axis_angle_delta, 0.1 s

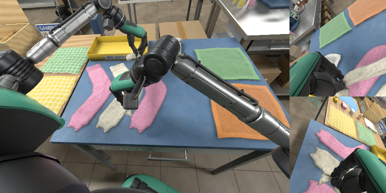R 319 222 926, -1 0 -100, -7 100 0, 0, tips 15 38 124, 22 50 126, 5 51 125, -12 47 121, -27 49 109. L 573 324 928, 0 0 -100, -60 80 0, 1, tips 16 -37 125, 21 -54 127, 3 -51 125, -12 -47 122, -28 -85 110. Base. Head 29 45. Camera 148 39 1271, 51 34 -79, 47 -88 -7

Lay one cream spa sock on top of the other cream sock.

right position: -0.8 1.6 0.0; rotation: 0.99 -0.07 -0.15 0.3; thumb: 0.5 3.9 -2.1; index: -0.3 -2.3 -1.1; middle: 0.0 -1.0 -0.6; ring: 0.0 0.0 0.0; little: 0.0 0.0 0.0
left position: -0.7 1.9 0.0; rotation: 0.15 0.98 0.13 0.2; gripper: 0.0; thumb: 0.5 -4.2 -2.4; index: -0.3 2.5 -1.2; middle: 0.2 1.1 -0.6; ring: 0.0 -0.1 0.0; little: 0.0 0.0 0.0
base: 0.0 0.0 0.0
